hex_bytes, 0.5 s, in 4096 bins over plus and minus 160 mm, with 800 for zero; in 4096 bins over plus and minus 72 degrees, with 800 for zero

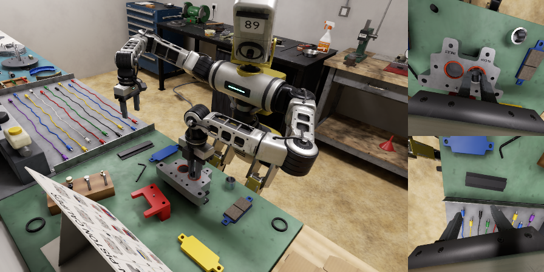R -263 516 917, 0 100 0, -42 0 -91, 64. L 3 578 645, 0 100 0, 73 0 -68, 20. Base. Camera 664, 3 56 83, 100 -6 0

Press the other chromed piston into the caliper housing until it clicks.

8008008008008008006B0A2199C7388028019FD876800800800
